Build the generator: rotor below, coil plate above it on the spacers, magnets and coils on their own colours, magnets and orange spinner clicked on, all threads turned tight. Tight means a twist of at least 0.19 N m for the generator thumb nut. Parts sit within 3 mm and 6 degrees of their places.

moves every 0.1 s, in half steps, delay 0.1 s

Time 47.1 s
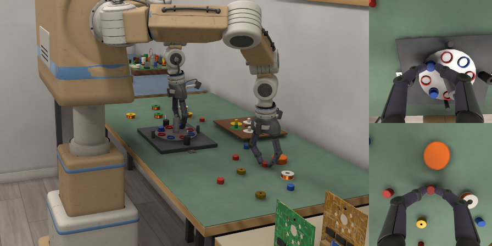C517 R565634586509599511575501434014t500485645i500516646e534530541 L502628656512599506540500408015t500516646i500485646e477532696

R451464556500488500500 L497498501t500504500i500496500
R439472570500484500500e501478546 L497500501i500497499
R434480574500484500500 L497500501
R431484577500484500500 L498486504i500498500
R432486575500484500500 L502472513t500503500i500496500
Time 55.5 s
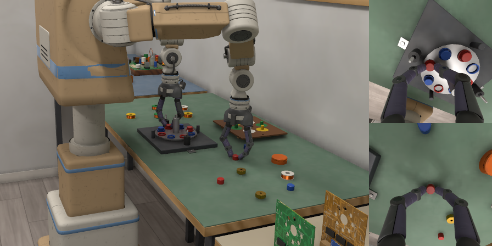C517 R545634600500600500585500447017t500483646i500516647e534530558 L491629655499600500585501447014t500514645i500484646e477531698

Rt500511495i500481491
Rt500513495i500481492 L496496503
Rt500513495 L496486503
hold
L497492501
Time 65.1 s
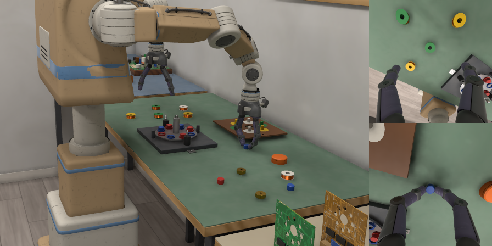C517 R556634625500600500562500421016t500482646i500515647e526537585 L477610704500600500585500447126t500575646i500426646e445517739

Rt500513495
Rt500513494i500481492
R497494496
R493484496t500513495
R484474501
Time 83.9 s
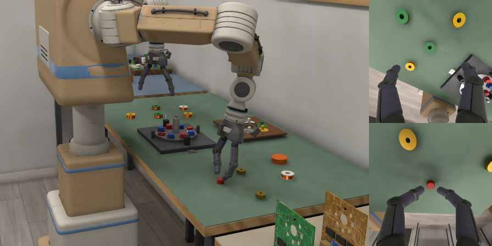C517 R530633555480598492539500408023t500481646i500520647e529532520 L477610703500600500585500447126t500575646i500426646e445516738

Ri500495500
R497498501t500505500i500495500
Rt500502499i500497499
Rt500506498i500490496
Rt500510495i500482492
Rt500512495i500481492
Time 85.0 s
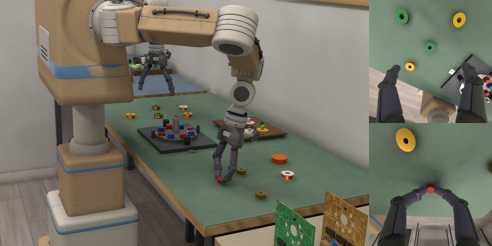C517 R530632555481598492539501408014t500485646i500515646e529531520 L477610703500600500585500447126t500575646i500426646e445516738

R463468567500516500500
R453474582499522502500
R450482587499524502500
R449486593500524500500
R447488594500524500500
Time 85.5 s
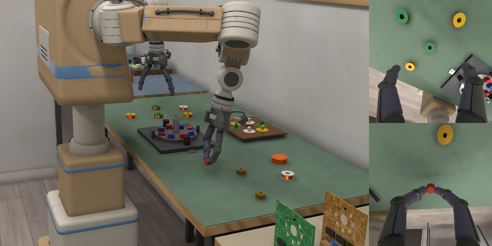C517 R521626572480598495525500403014t500485646i500515646e532530530 L477610703500600500585500447126t500575646i500426646e445516738

R448488590500524500500e515502580
R448488590502524501500e508500581
R449488593502522501500
R449488593500522500500
R450488591500524500500
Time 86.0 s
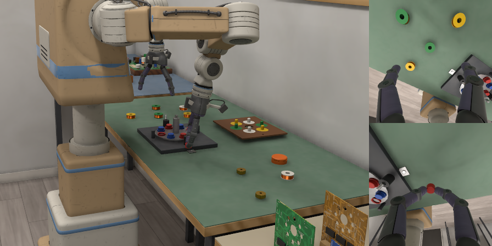C517 R505624601479598500502500400014t500485646i500515646e535532558 L477610703500600500585500447126t500575646i500426646e445516738

R451488590502524501500
R448488590502524501500
R449488589502524501500
R453490586501524498500
R457494579501524498500
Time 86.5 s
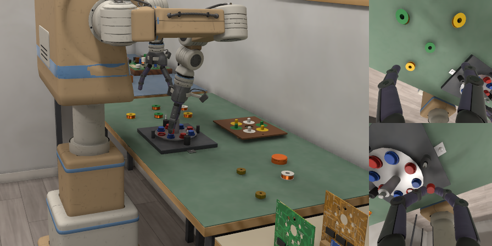C517 R492621626479598504480500402014t500485646i500515646e528534581 L477610704500600500585500447126t500575646i500426646e445516738

R469498556
R481502533502506501500
R491500513
hold
hold
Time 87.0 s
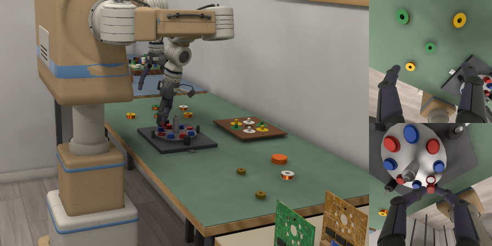C517 R486621637480598506471500404014t500485646i500515646e524535589 L477610704500600500585500447126t500575646i500426646e445516738

hold
hold
hold
R501498494
hold
hold
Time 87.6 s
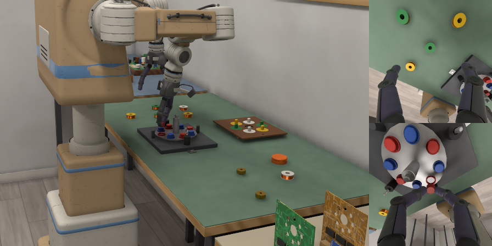C517 R486621637480598506471500404014t500485646i500515646e524535589 L477610704500600500585500447126t500575646i500426646e445516738

hold
R499510497
R499520497
R499522497
R499520497
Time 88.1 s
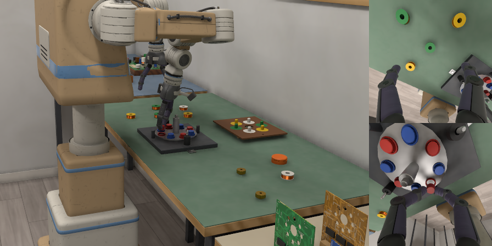C517 R486625637480598506471500404014t500485646i500515646e524538589 L477610704500600500585500447126t500575646i500426646e445516738

R497518496
R497514496
R499512497
R499510497
R499510497
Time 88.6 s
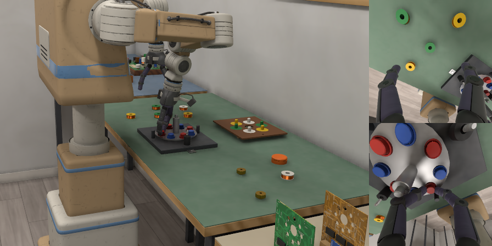C517 R486629637480598506471500404014t500485646i500515646e523540589 L477610704500600500585500447126t500575646i500426646e445516738

hold
R498496495
R498488495
R497488496
hold
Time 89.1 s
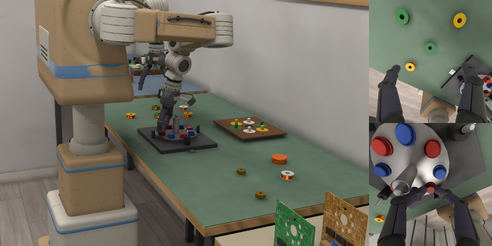C517 R486628637480598506471500404014t500485646i500515646e524540589 L477610704500600500585500447126t500575646i500426646e445516738

hold
R499494497
Rt500510496i500486495 L499498497
R499496497t500503499i500495499 L511498492501504498500
Rt500499500i500501500 L525500486503510495500
R499498497t500497500i500503500 L548504477505518491500
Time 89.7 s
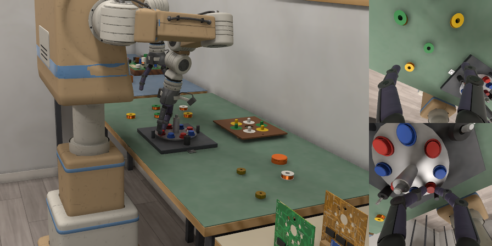C517 R486628637480598506471500404016t500483646i500516647e524540589 L480610703502600501583499445126t500575646i500426646e447516737

R499500497t500496500i500504500 L568506470506526488500
L579508465508530484500
L584510465507532483500
R500484496t500499500 L584508465507532483500
R502464492501498498500t500495500i500505500e505470498 L584508465507532483500
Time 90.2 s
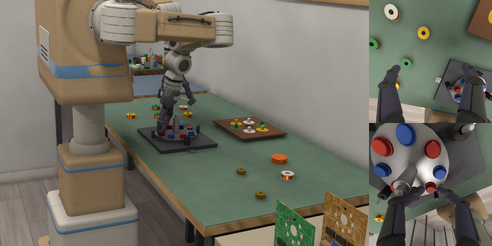C517 R486627637480598506471500404024t500480646i500520647e524539589 L501613695515599505565494424126t500575646i500426646e460519726

R513446480502496496500t500493500i500506500 L584508465507532481500
R527438465500492496500 L584510465507532481500
R536456453501480489500t500497500 L584508465508532484500
R543478443504472484500 L581508465508532484500e532514451
R552494435503468481500 L584510465507532481500e529518452
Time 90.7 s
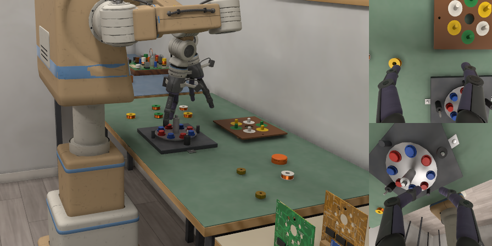C517 R495616627487599506484504401036t500473646i500526647e528528580 L525617686530595505538493408126t500575646i500426646e469522714

R560506428504466479500 L586508466506532480500e525522457
R564512425504466479500 L585510467507534481500
R563512422504468479500 L584508469507532481500
R563510422504466479500 L581508470507532481500
R562510424504466479500 L574508471507532483500
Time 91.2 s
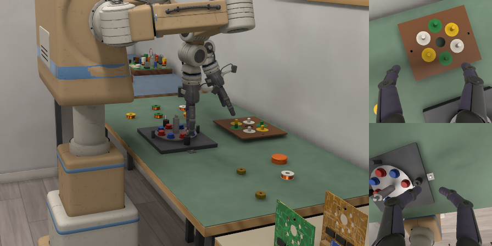C517 R513619607504599509517509402037t500473646i500526647e534526560 L549620677545589500508496400126t500575646i500426646e476529701

R559512425504468479500 L563508474506530485500
R559512425504468479500e497508397 L552508482506526485500e506542471
R561512426504468479500e487510390 L539510486503516490500e504544471
R561510426504466479500 L527510491
R557510428504466479500 L512504495
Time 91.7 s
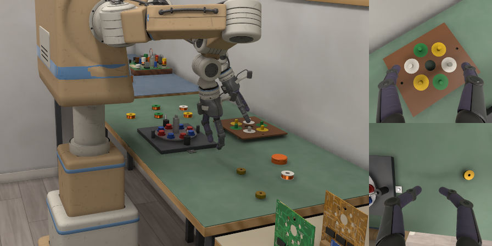C517 R529622589517597516544507411037t500473646i500526647e534528537 L562623672552585494489500401126t500575646i500426646e478537693

R556510432504468479500
R549510440503470481500
R541512451502472483500
R530512464502482488500 L496496503
R520512474
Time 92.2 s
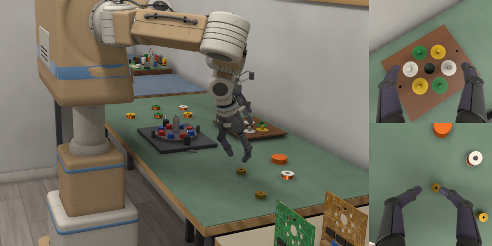C517 R544626572527593525568500427037t500473646i500526647e520535506 L564623672552585494489500401126t500575646i500426646e478539691

R509508487
R502502496
hold
hold
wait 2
R496496503 L494496503
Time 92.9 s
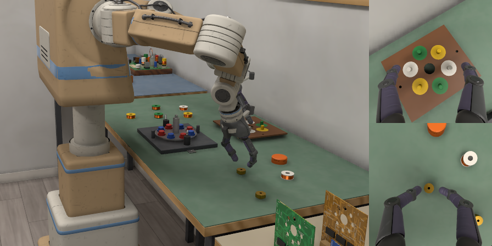C517 R546628570527593526568500427037t500473646i500526647e519536504 L564623672552585494489500401126t500575646i500426646e478539691

R495496506 L493496505
hold
L495498502
R497496501
hold
L495500502
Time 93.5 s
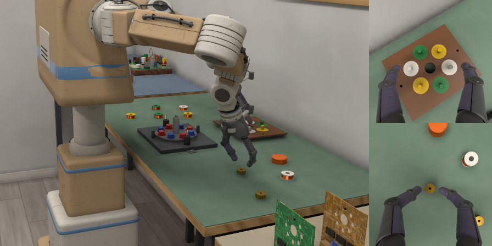C517 R545628571527593526568500427037t500473646i500526647e519536505 L563623672552585494489500401126t500575646i500426646e478539692

L496512503
L495526504
L496532503
L496528503
L495514502501500498500
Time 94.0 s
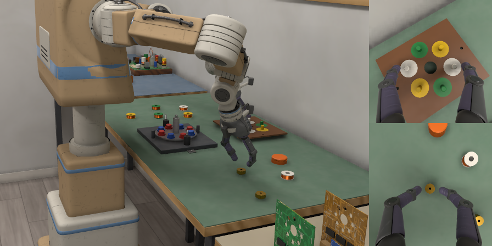C517 R545628571527593526568500427037t500473646i500526647e519536505 L563630673552585494489500401126t500575646i500426646e478544689

hold
hold
Lt500493500i500507500
Lt500488500i500512500
Lt500488500i500512500
Lt500490500i500511500
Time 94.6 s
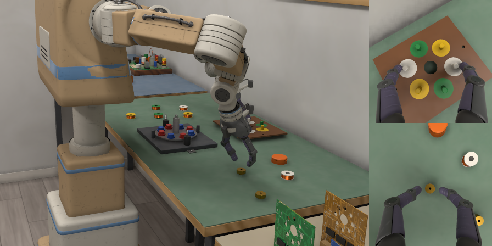C517 R545628571527593526568500427037t500473646i500526647e519536505 L563631673553585494489500401117t500567646i500434647e478545689

Lt500496502i500510503
Lt500485504i500529504
Lt500473504i500546502
Lt500470503i500547500
Lt500466502i500548498
L496498500i500547498
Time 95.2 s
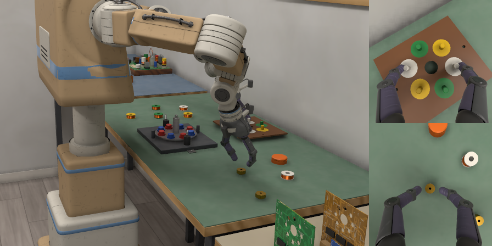C517 R545628571527593526568500427037t500473646i500526647e519536505 L563631672553585494489500401113t500566647i500437647e478545690

hold
L495498502
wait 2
L491486500
L482474495
L460458486
L434450475
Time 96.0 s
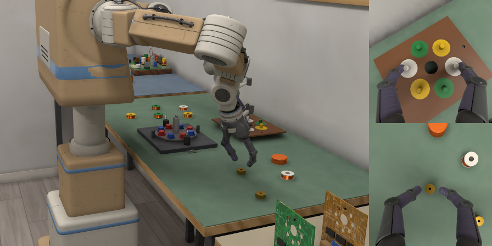C517 R545628571527593526568500427037t500473646i500526647e519536505 L559627671553585494489500401113t500566647i500437647e477539695

L417450468
L412458466
L411462463
L409462462
L408464464
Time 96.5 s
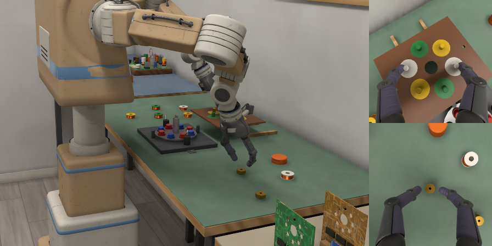C517 R545628571527593526568500427037t500473646i500526647e519536505 L537616661553584494489500401113t500566647i500437647e474526704

L408464461
L408464461
L409464462
L409464462
L409468462e505462446
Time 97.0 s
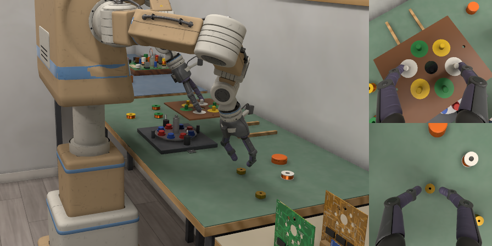C517 R545628571527593526568500427037t500473646i500526647e519536505 L513607651553584494489500401113t500566647i500437647e474517699

L409482462e507468429
L420500467e508486423
L448514479e509508448
L475520492e507518474
L489514499e504512493
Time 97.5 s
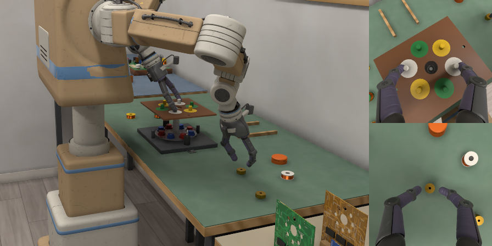C517 R545628571527593526568500427037t500473646i500526647e519536505 L497607643553585494489500401113t500566647i500437647e476513685

L495504502e502504501
Le501500503
hold
hold
hold
L497496501
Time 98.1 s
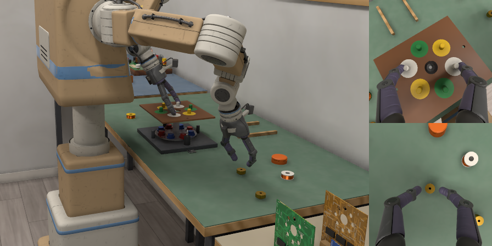C517 R545628571527593526568500427037t500473646i500526647e519536505 L496609643553585494489500401113t500566647i500437647e477515683

hold
L497496501
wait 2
L498510504500502500500
L497524505
L497532505
L496534503
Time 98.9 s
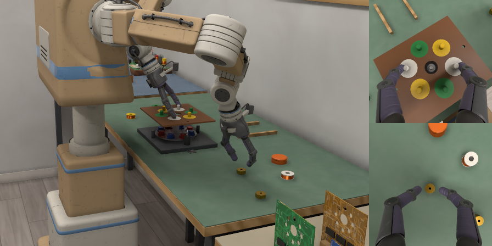C517 R545628571527593526568500427037t500473646i500526647e519536505 L497613644553585494488500401113t500566647i500437647e477518684

L496526500
L496518500
L496514500
L496516503
L496518503
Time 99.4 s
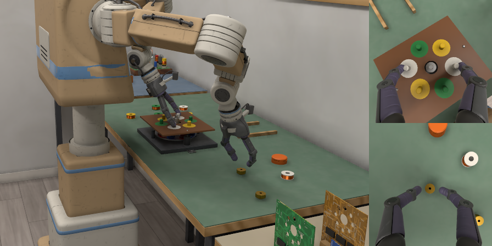C517 R545628571527593526568500427037t500473646i500526647e519536505 L497621644553585494488500401113t500566647i500437647e479526684

L497518501e502528510
L496510500
hold
hold
R496512503 Lt500475502i500536501
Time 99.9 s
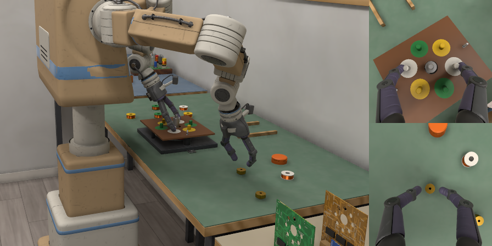C517 R545628571527593526568500427037t500473646i500526647e519536505 L497623644553585494488500401113t500566647i500437647e479530685

R496526503t500505500i500494500 Lt500492502i500512502
R497532501 L497498501t500501500i500499500
R499528502t500505500i500494500 L497496501t500503500i500497500
R497516501t500505500i500494500 L496494503t500505500i500495500
Rt500505500i500494500 L496492503t500497501i500503501
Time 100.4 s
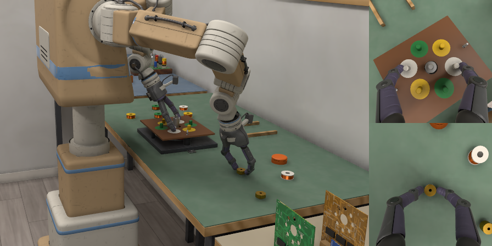C517 R545635571527593526568500427025t500479646i500520647e521539507 L497623644553585494488500401120t500570646i500433647e479529685

Rt500505500i500494500 L496482503t500488501i500513502
Rt500503499i500494498 L495470506t500482502i500523503
Rt500507497i500487495 L490458524499496502500t500483502i500523502
Rt500512495i500480491 L483454541497490505500t500491501i500513501
Rt500509496i500486494 L483464545494480511500t500494499i500508499
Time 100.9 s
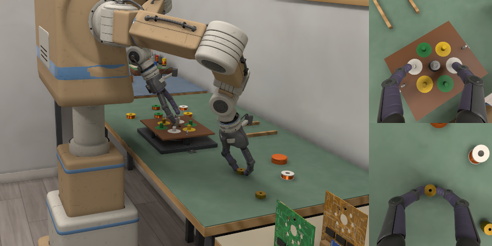C517 R545635571527593526568500427020t500481646i500518647e520539507 L495615649551586495491499400081t500552649i500455649e477522689

Rt500505498i500492497 L482476547494472515500t500509497i500494497
R499496502 L482486552495470518500t500497497i500503497
L479488557493470519500t500491498i500508498
L478490563493470519500t500485499
L477492567495468518500t500487500i500512500
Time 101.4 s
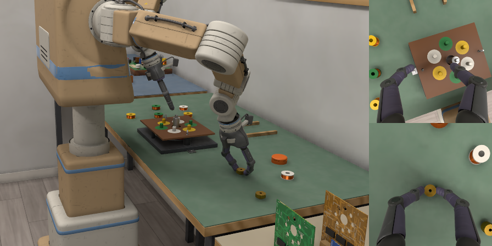C517 R545635571527593526568500427021t500481646i500518646e520539507 L490611664538593501519493402067t500545646i500461647e472516705

L477494567495468518500t500491500i500512500
L477492567493470517500t500489500i500511500
L478492568493470517500t500489500i500505500e455488565
L478494568495470518500t500498500i500504499e454490562
L478494568494468520500t500494499i500512497e453496557
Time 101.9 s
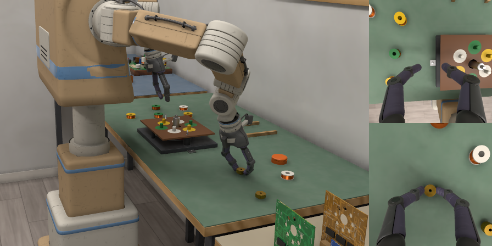C517 R545635571527593526568500427021t500481646i500518646e520539507 L484610682521598504548493412040t500530646i500473647e461513723

L478494565495470518500t500499500i500502500
L479494561493470517500t500493499i500508498
L482494556493470517500t500498501i500495502
L484496548493472517500i500496501
L485498542495474513500
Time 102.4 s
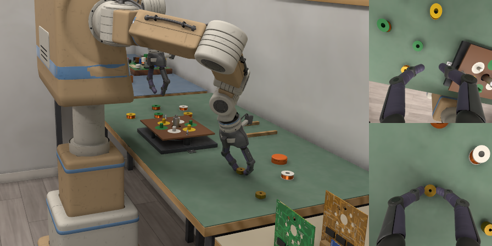C517 R545635571527593526568500427021t500481646i500518646e520539507 L479609698504600501571498430032t500526646i500477646e448514735

L486500536498486508500
L489502530501488503500
L493502519502454501500
L495500506500414500500
L498498499500398500500e502504501
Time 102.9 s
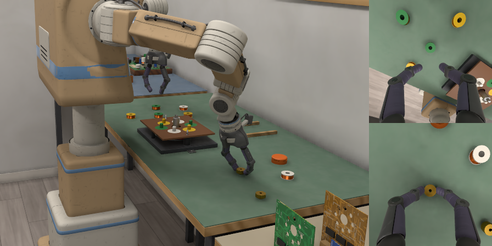C517 R545635571527593526568500427021t500481646i500518646e520539507 L477610704500600500593500463035t500526646i500475647e444516739

L498498499500394500500
L497498501500392500500
L497498501500392500500
L498498499500394500500e504502497
L497498501500392500500
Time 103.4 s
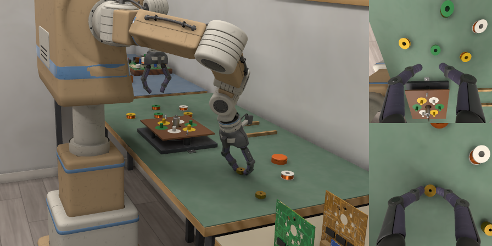C517 R545635571527593526568500427021t500481646i500518646e520539507 L477610704500600500581500559035t500526646i500475647e444517739

L497498501500392500500
L497498501500392500500e504504497
L498498499500394500500e506490492
L498498499500392500500
L496498500500392500500e501500498
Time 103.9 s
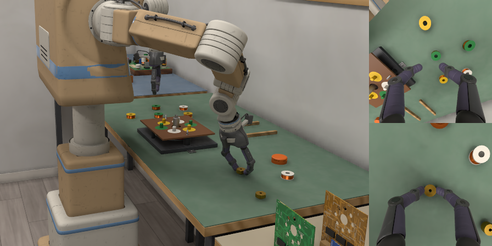C517 R545635571527593526568500427021t500481646i500518646e520539507 L477610704500600500504500600035t500526646i500475647e444517739

Re505494507 L497498501500390500500
L497498501500392500500
L497498501500392500500
L497498501500394500500
L498498499500400500500e504498497
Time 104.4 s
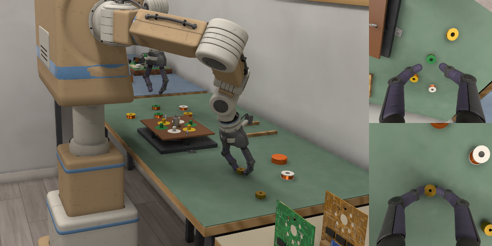C517 R545635571527593526568500427021t500481646i500518646e521539507 L477610704500600500417500555035t500526646i500475647e444518740

L498498499500438500500
hold
L496498500
L496498500501500498500
hold
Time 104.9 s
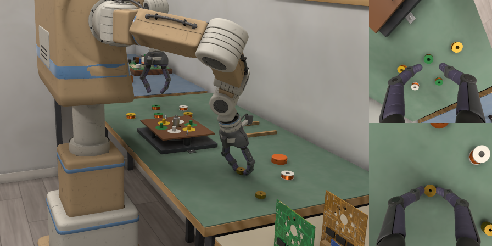C517 R545635571527593526568500427021t500481646i500518646e521538507 L477610704500600500402500521035t500526646i500475647e444518739

L497498501500500500500
hold
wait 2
L498496499
hold
R498498499
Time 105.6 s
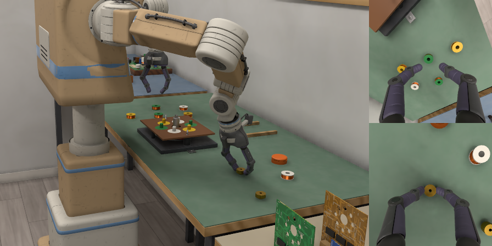C517 R545635571527593526568500427021t500481646i500518646e521538507 L477610704500600500402500521035t500526646i500475647e444518739

hold
hold
R494482503
R489470512500498500500
R477460535500490500500
R465458558500482500500
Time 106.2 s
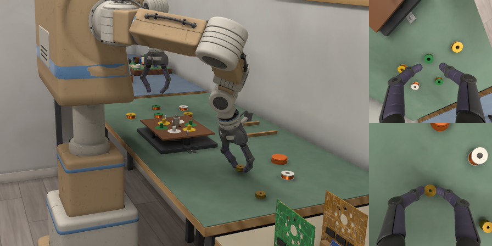C517 R544631573527593526569500428021t500481646i500518646e522536508 L477610704500600500402500521035t500526646i500475647e444518739

R454462575500474500500
R449470586500470500500
R446472587500470500500
R445472589500472500500e537482594
R445474589500472500500e533478601
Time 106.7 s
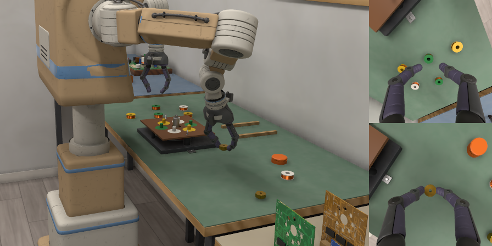C517 R531623595520593532585500448021t500481646i500518646e532532528 L477610704500600500402500521035t500526646i500475647e444518739

R446474587500472500500
R446474587499470502500
R446474587502470501500
R445474589502472501500
R446474587500472500500
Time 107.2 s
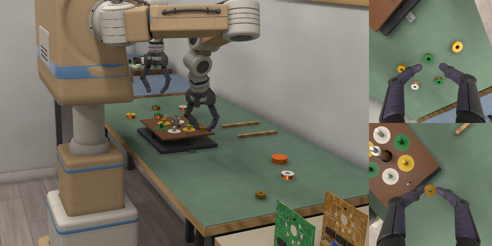C517 R516616619510593536596500473021t500481646i500518646e535528555 L477610704500600500402500521035t500526646i500475647e444518739

R446474587500472500500e486480587
R446474587502470501500e479480584
R446474587502470501500e475486579
R446474587502470501500
R446476587502470501500
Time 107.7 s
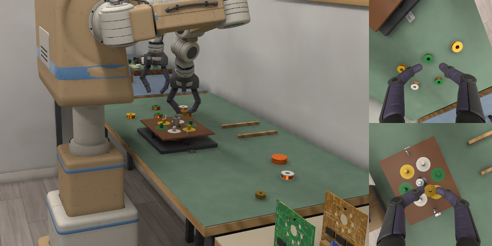C517 R501610644500593537600500500021t500481646i500518646e528523579 L477610704500600500402500521035t500526646i500475647e444518739

R447484585500470500500
R455504574501474498500t500506498i500491497
R463524558503482499500
R478534534502490501500t500508497i500489496
R490532511t500509497i500487495
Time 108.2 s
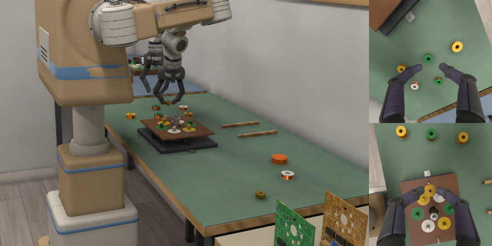C517 R489612664491593536597500522020t500481646i500518646e519527595 L477610704500600500402500521035t500526646i500475647e444518739

R496518498t500510496i500485494
Rt500506498i500491497
Rt500505499i500492498
hold
Rt500505498i500492497
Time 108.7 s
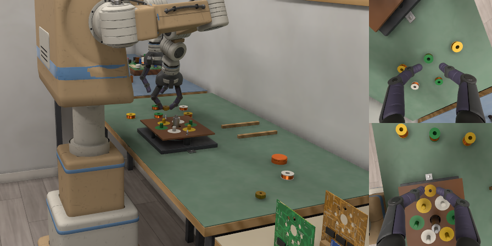C517 R488615665491593536597501523021t500481646i500518647e519529596 L477610704500600500402500521035t500526646i500475647e444518739

hold
R500498496
R501498494
hold
hold
hold
